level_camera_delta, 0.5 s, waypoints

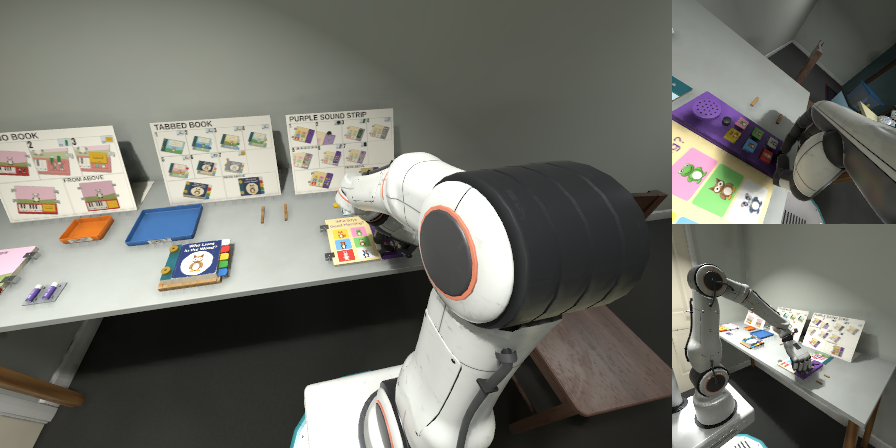R 178 610 500, 0 100 0, 99 0 17, 0, tips 24 53 155, 26 79 157, 9 64 89, -14 61 80, -31 59 72. Base. Camera 639, 0 70 71, 100 0 0

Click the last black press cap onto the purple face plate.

R500499501500500500506t500495500i499507500m500500504r499500506l500498505 B500500500
